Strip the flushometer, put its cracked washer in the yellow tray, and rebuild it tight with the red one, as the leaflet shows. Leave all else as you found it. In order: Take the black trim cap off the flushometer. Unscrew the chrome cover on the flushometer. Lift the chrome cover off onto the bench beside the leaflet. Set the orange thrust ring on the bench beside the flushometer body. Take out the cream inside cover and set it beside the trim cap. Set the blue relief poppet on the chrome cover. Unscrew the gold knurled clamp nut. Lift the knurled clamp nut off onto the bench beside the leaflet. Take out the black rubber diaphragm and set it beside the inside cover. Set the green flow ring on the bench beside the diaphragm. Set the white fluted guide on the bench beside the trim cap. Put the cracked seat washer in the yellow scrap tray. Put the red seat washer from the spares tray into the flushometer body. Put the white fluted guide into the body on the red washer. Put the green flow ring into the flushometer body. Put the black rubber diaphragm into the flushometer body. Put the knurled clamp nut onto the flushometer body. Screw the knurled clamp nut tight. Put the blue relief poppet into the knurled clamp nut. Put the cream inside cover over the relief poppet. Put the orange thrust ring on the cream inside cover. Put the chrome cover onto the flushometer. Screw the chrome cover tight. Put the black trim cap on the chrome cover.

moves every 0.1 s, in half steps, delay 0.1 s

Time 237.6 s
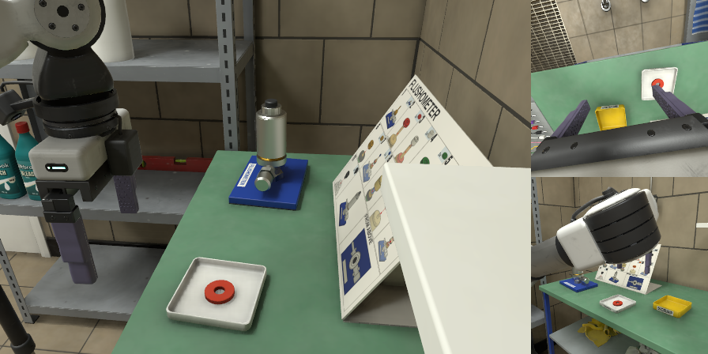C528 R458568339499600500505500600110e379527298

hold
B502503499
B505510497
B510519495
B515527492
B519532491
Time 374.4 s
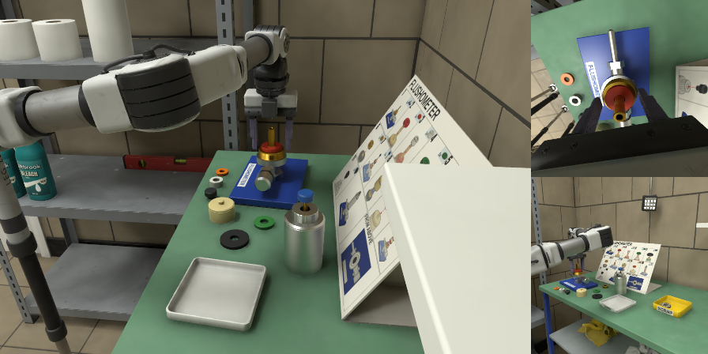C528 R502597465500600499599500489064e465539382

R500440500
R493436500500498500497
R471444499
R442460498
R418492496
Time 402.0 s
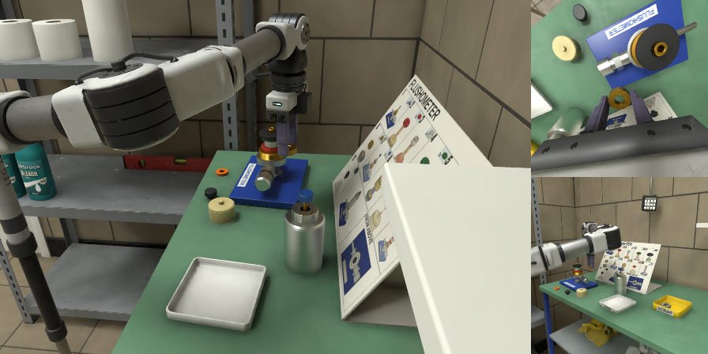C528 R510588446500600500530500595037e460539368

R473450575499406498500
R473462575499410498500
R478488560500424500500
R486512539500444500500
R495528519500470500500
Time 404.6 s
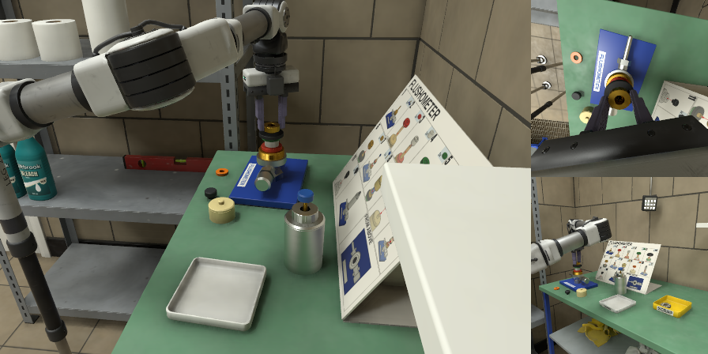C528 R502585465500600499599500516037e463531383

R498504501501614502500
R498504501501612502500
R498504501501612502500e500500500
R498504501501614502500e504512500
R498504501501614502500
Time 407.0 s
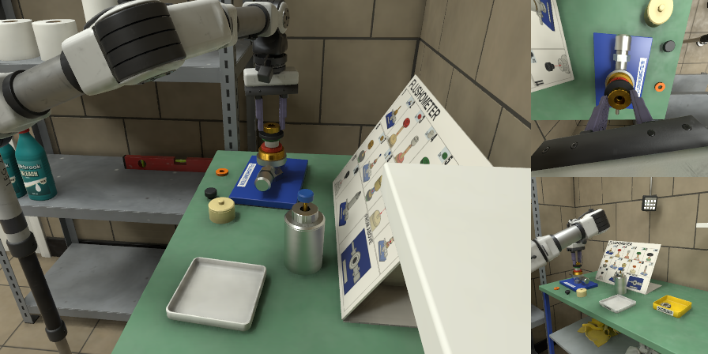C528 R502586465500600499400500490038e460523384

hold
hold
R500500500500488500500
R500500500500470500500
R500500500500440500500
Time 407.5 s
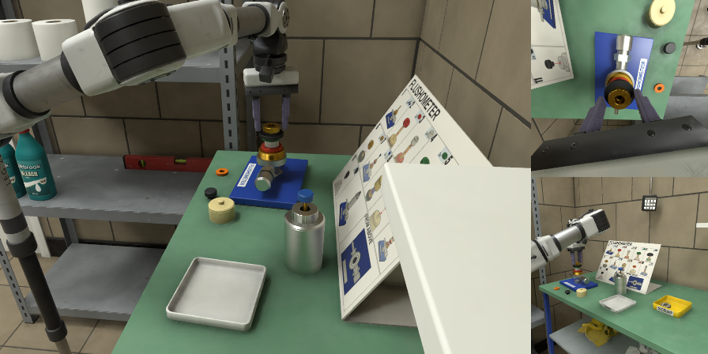C528 R502586465500600500401500484050e461523384

R500500500500414500500
R500500500500400500500
R500500500499396498500
R500500500499394498500
R500500500499394498500
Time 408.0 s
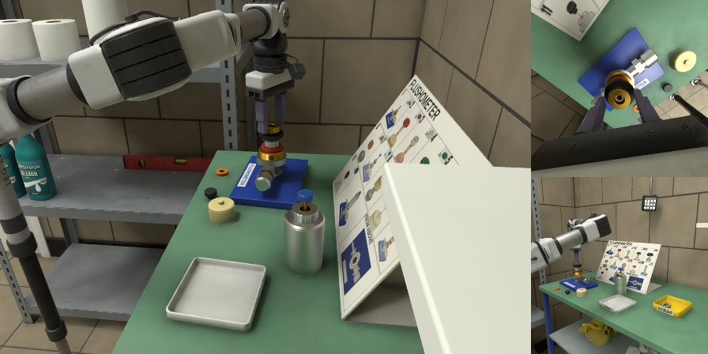C528 R502586465500600500446500416050e462528383

R500500500498396501500
R500500500497396499500
R500500500499396498500
R500500500500396500500
R502500499500396500500
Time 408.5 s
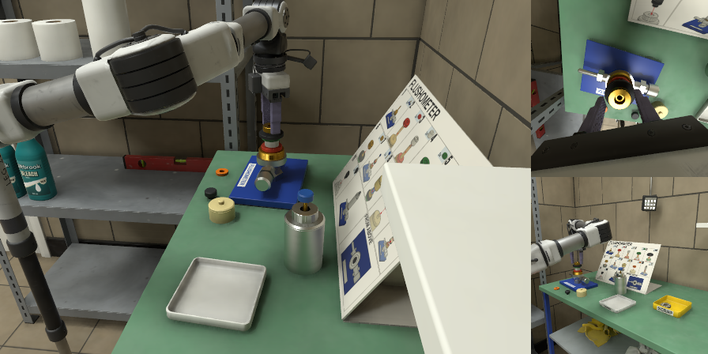C528 R502585465500600500539500408050e464533383

R500500500499394498500
R500500500499394498500
R500500500500396500500
R500500500500396500500
R500500500499396498500
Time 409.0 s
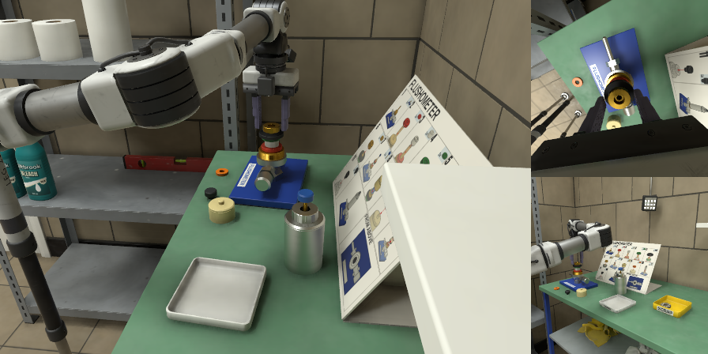C528 R502585465500600500598500480050e465537383

R500500500499396498500
R500500500497394499500
R500500500497394499500
R501500502500396500500
R500500500500396500500
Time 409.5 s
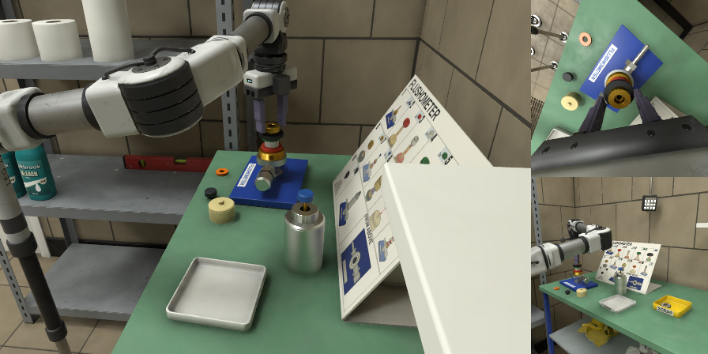C528 R502585465500600499571500570050e465540383

R500500500499396498500
R500500500499396498500
R500500500497396499500
R500502500497394499500e499494503
R500502500500398500500e498486501
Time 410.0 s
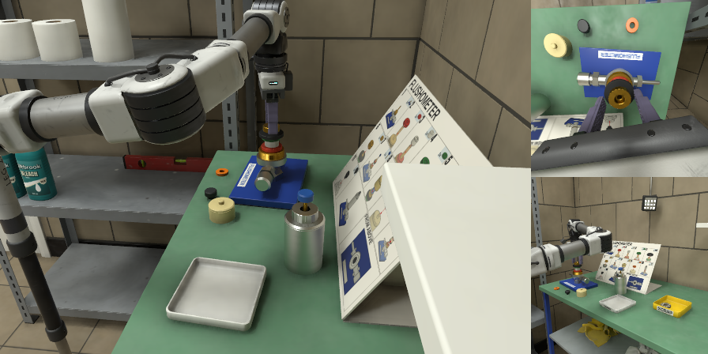C528 R502585465500600500492500600050e466543383

R500500500500430500500
hold
R500500500500494500500
R500500500500500500476
hold
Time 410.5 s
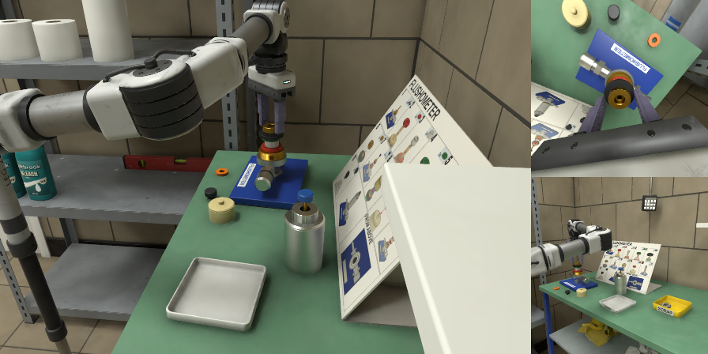C528 R502586465500600500444500583050e466541383

hold
hold
hold
hold
R500500500500502500500
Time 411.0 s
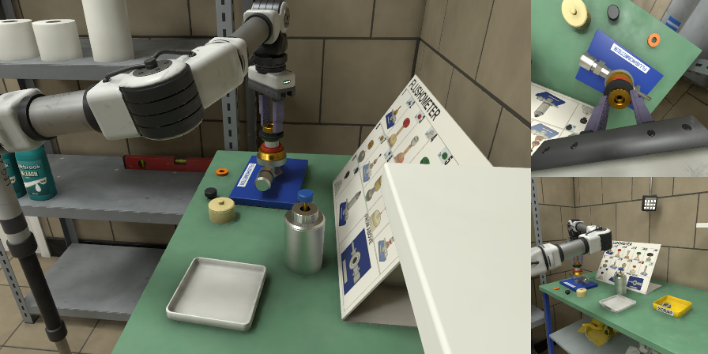C528 R502586465500600500444500583037e466541383

R500500500500536500500
R500500500500580500500
R500500500501604502500
R500500500501608502500
R500500500501608502500
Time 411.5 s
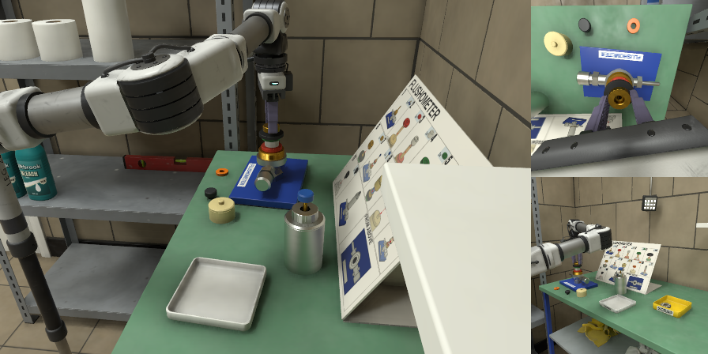C528 R502586465500600499500501600037e465539383

R500500500503610501500
R500500500502610499500
R500500500502608499500
R500500500502608499500
R500500500502610499500
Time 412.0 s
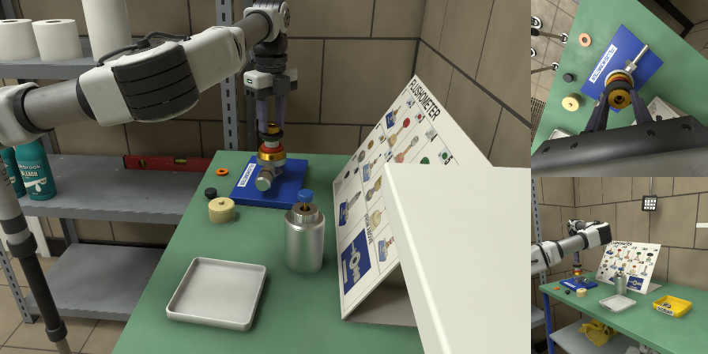C528 R502586465500600499584501554037e464535383

R500500500503610501500
R501500502502610499500
R501500502502608499500
R501500502502608499500e496486500
R500500500500610500500
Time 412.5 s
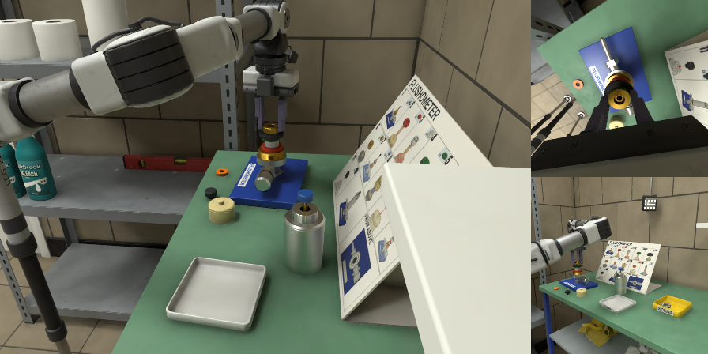C528 R502586465500600500590500457037e463530383

R501500502501610502500
R501502502503610501500
R501500502503610501500e502504499
R501500502503608501500
R500500500503608501500
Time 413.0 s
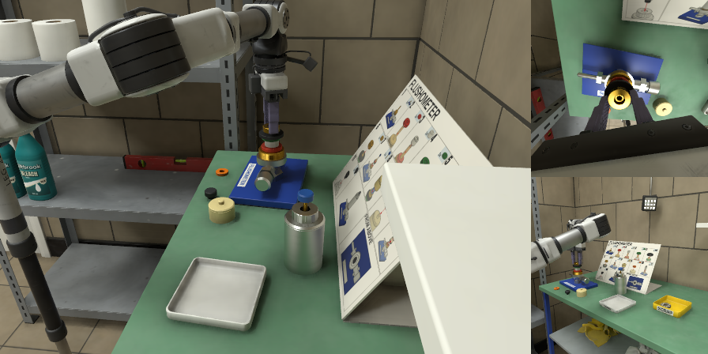C528 R502586465500600499510499401037e462527384

R500500500503610501500e502504499
R500500500503610501500e505514497
R500500500503610501500
R500500500502610499500e502502499
R500500500500608500500e502506499
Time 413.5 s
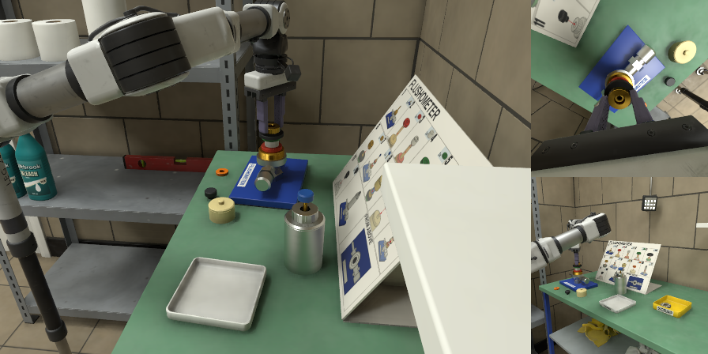C528 R502586465500600500428500431037e462527384

R500500500503606501500
R500500500503574501500
R500500500500530500500
hold
hold
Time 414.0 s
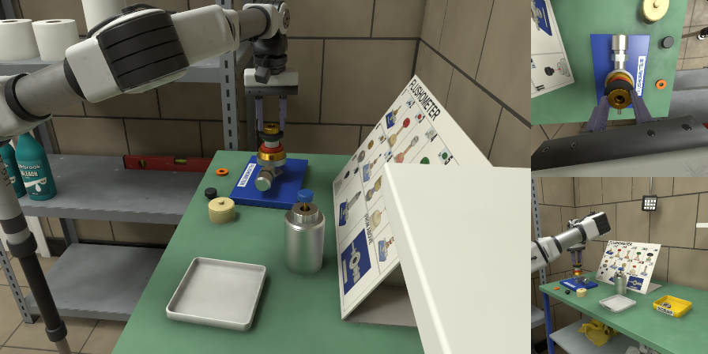C528 R502586465500600500400500497037e461526384

R500500500500500500513
hold
hold
hold
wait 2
R500500500500494500500
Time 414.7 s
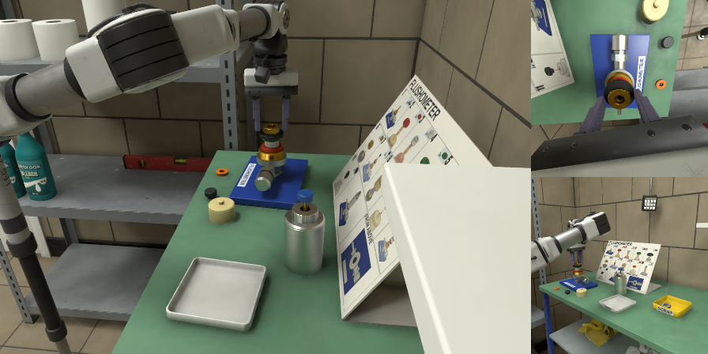C528 R502586465500600500400500497050e461526384

R500500500500478500500
R500500500500456500500
R500500500500426500500
R500500500499404498500
R500500500499396498500
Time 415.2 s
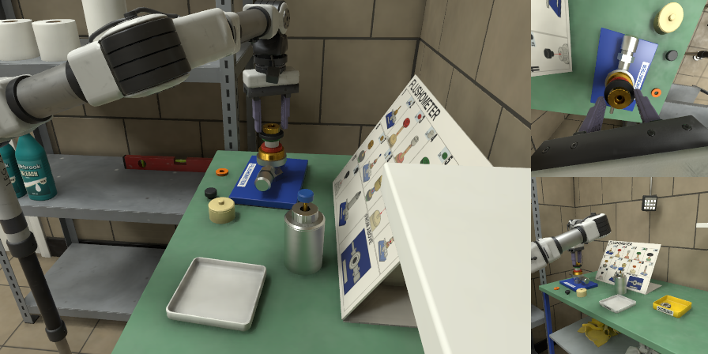C528 R502586465500600500404500473050e462528384

R500500500499394498500
R500500500499394498500
R500500500499394498500e508528498
R500500500498394501500
R500502500498394501500
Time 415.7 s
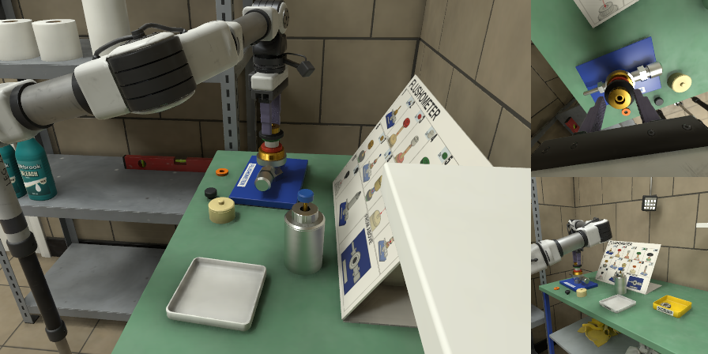C528 R502586465501600500468500405050e464533383

R500500500499394498500
R500500500499392498500
R500500500499392498500
R500500500500394500500
R500500500500394500500
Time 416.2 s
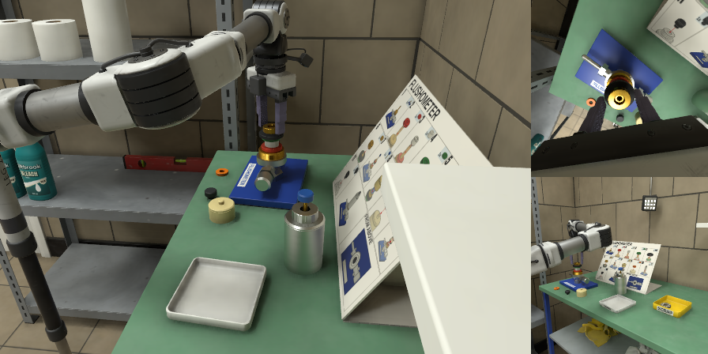C528 R502586465500600500569499428050e465538383

R500500500499394498500
R500500500499394498500
R500500500499394498500
R500500500497394499500
R500500500498394501500
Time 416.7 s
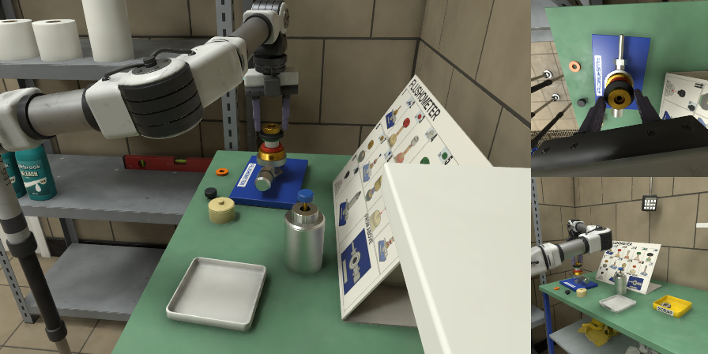C528 R502586465500600500598500518050e465541383

R500500500500394500500
R502500499499394498500
R502500499499394498500
R500500500498394501500
R498500501498394501500e497488499
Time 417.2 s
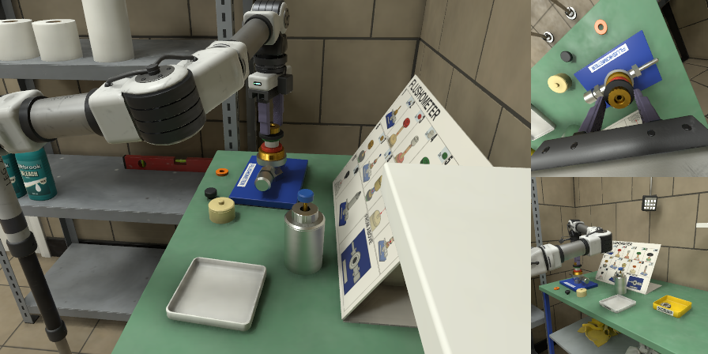C528 R502586465500600500539500592050e466543383

R498500501499394498500
R500500500499394498500
R502500499500410500500
R502500499500450500500
R500500500
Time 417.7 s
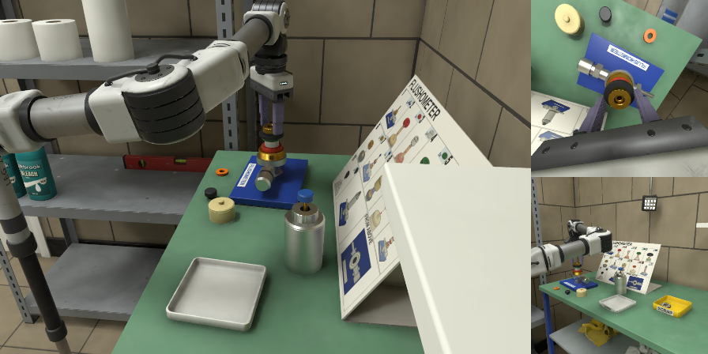C528 R502586465500600500449500586050e466543383

hold
R500500500500500500476
R500500500
hold
hold
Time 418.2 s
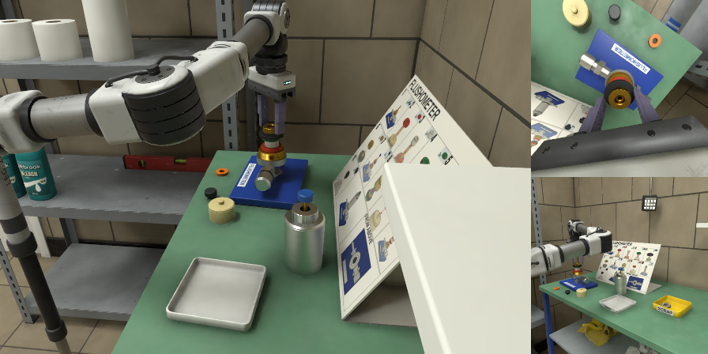C528 R502586465500600500443500582043e466543383

hold
hold
R500500500500518500500
R500500500500558500500
R500500500500594500500
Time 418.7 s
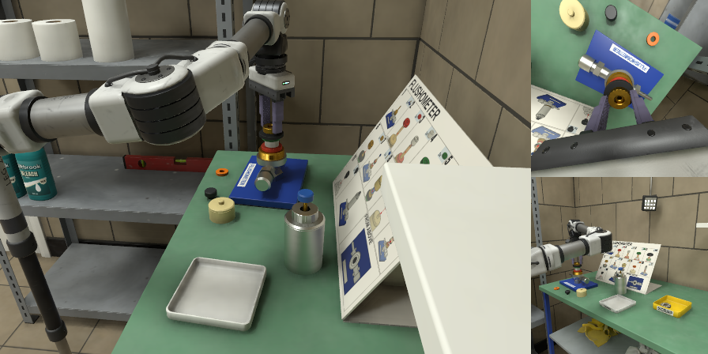C528 R502586465500600500452500588037e466543383

R500500500501608502500
R500500500501608502500
R500500500503608501500
R500500500502610499500
R500500500503610501500
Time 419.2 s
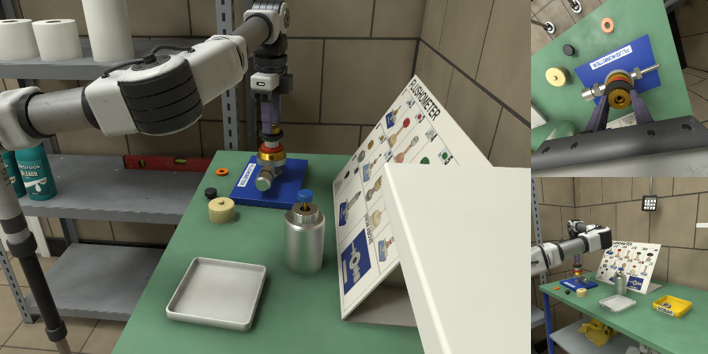C528 R502586465500600499547501588037e465540383

R500500500503608501500
R500500500502608499500
R500500500500610500500
R500502500500610500500
R500502500502610499500
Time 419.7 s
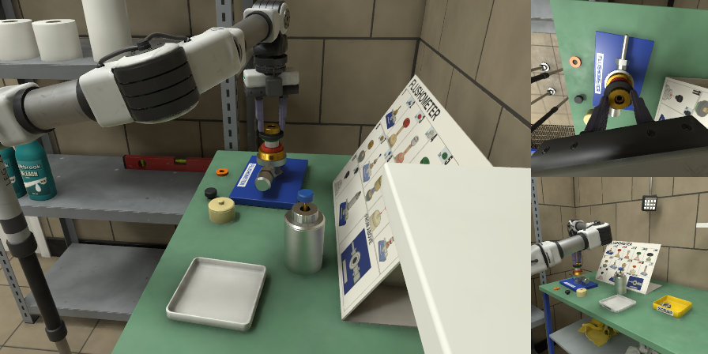C528 R502586465500600499600500507037e464536383

R500502500503610501500
R500502500501608502500
R500502500501608502500
R500502500501610502500
R500502500501610502500
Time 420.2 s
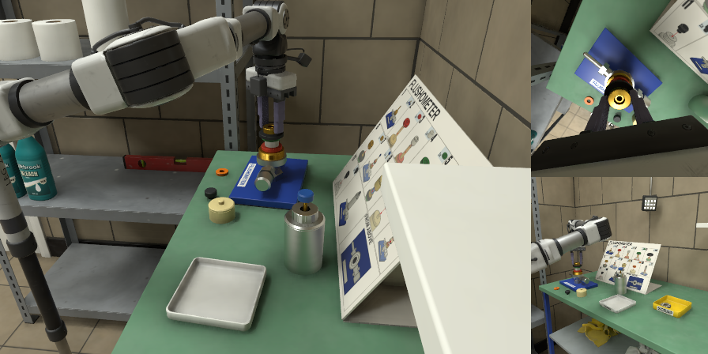C528 R502586465500600500559499419037e463530383

R500502500501610502500e496488500
R500502500503608501500
R500502500503608501500e502504499
R500502500503610501500e503510498
R500502500503610501500
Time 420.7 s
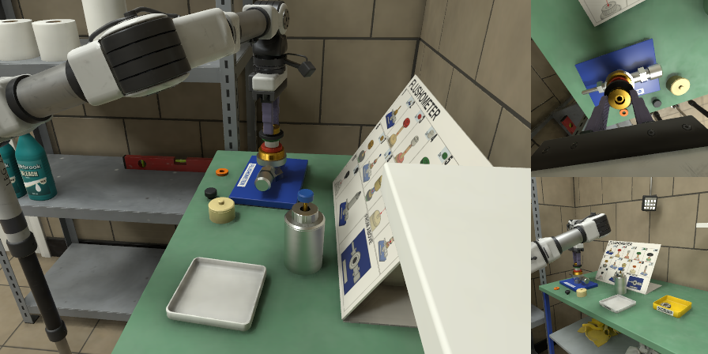C528 R502586465500600499463499407037e462527384

R500502500503610501500e499496498
R500502500503610501500e502504499
R500502500503608501500
R500502500500592500500
R500502500500552500500
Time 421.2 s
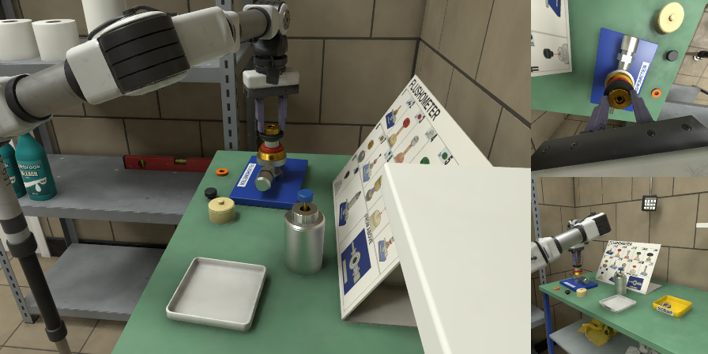C528 R502586465500600500404500473037e462526384

hold
hold
R500502500500498500513
hold
hold
R500502500500500500500
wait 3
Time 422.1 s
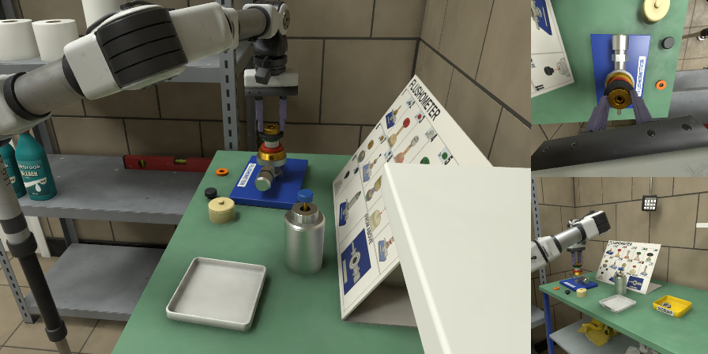C528 R502586465500600500400500496037e461525384

hold
R500498500500498500500
R500498500500486500500
R500498500500470500500
R500498500500440500500e508520498
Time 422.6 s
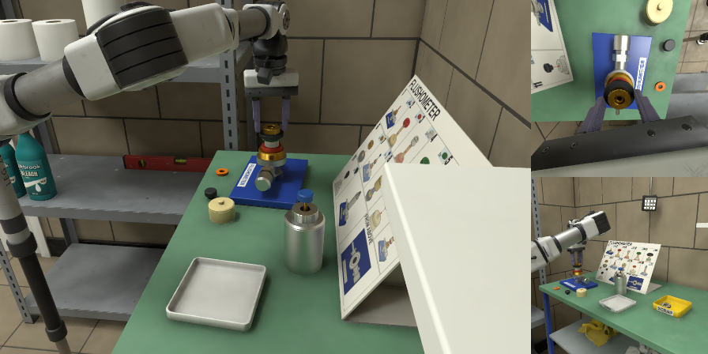C528 R502586465500600500401500489050e461525384

R500498500499412498500
R500500500499398498500
R500500500499394498500
R500500500500394500500
R500500500500394500500
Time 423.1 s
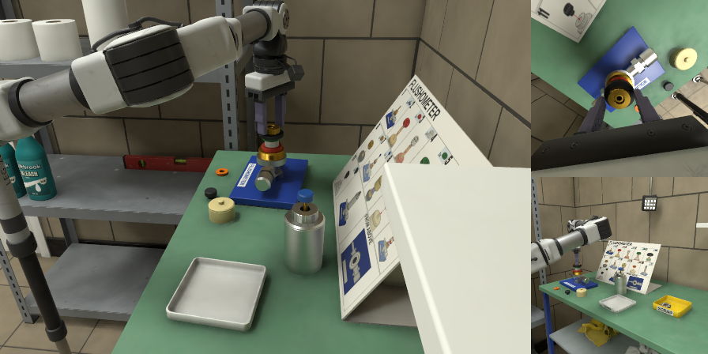C528 R502586465500600500435500424050e463530383

R500500500499394498500
R500500500499394498500
R500500500499394498500
R500502500499394498500
R500500500499394498500
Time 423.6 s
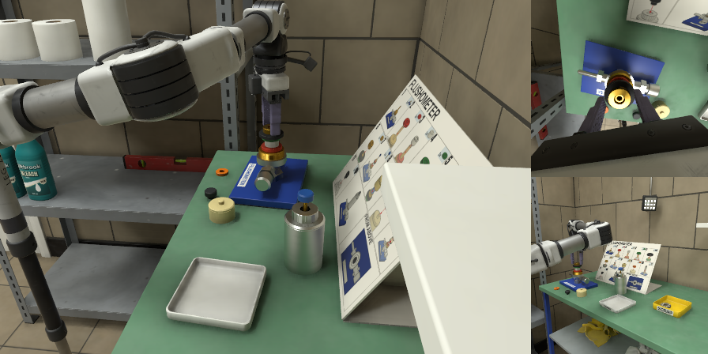C528 R502586465500600500527500404050e464535383

R500500500497394499500
R500500500497394499500
R503500501500394500500
R501500502500394500500
R500500500499394498500
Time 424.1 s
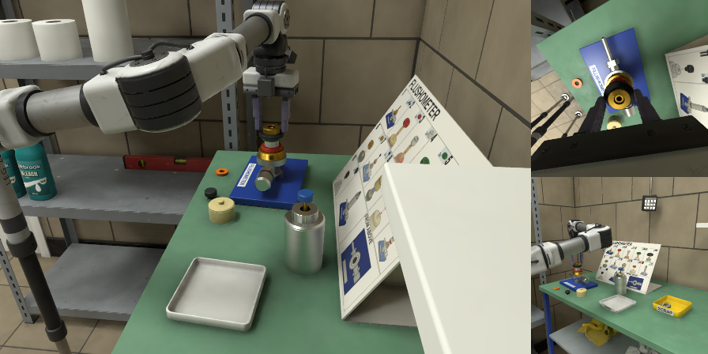C528 R503586465500600500598500479050e465539383

R500500500499394498500
R500500500500396500500
R500500500498394501500
R500500500497394499500e503518501
R500500500499394498500
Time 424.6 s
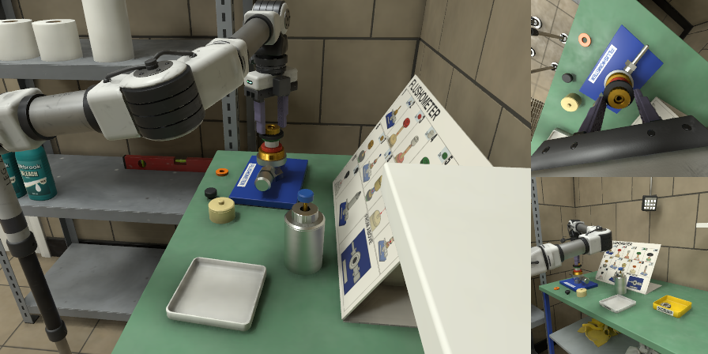C528 R502586465500600500571500570050e466541383

R500500500499394498500
R500500500499394498500
R500500500498394501500e497488499
R500500500498394501500e496484498
R500500500499398498500
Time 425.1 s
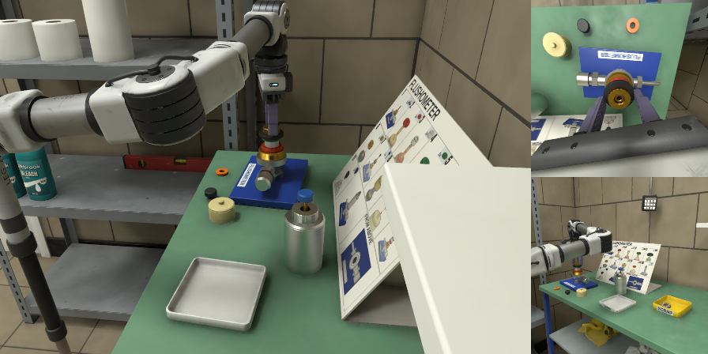C528 R502586465500600500481500598050e466543383

R500500500499430498500
R500500500500470500500
R500500500
R500500500500500500476
hold
R500500500
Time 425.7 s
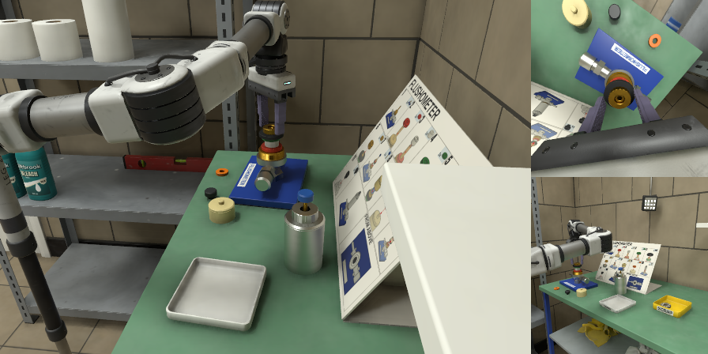C528 R502586465500600500443500582050e466543383

hold
hold
hold
R500500500500504500500
R500500500500538500500
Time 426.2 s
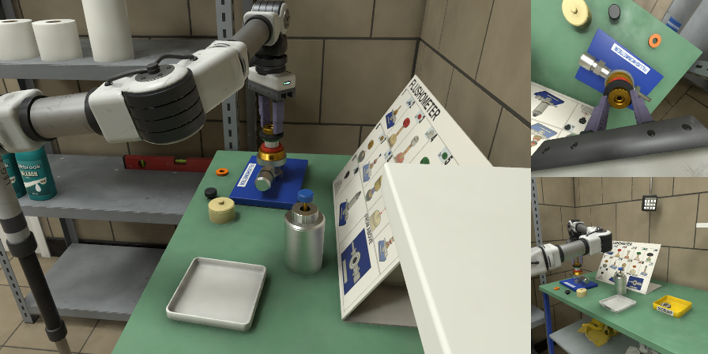C528 R502586465500600500443500582037e466543383

R500500500500582500500
R500500500501606502500
R500500500501612502500
R500500500503612501500
R500500500503612501500
